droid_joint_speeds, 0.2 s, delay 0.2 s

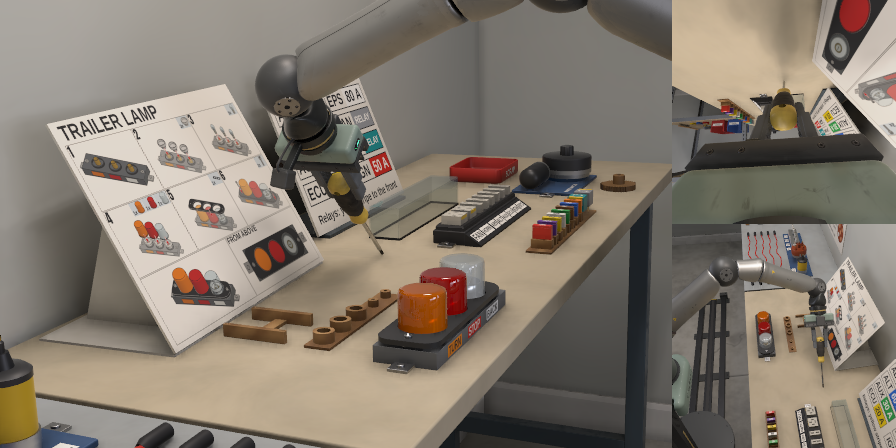R joints 61 57 -25 65 -23 74 -68, 74 -636 126, -69 0 -72, 0 -100 0, 31. Torso joints 488. Camera 1404 18 425, -87 -44 -23, -44 90 -4

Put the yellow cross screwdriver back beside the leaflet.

[0.28, -0.01, 0.37, 0.08, 0.45, -0.37, -0.11, 0.79, 0.000]
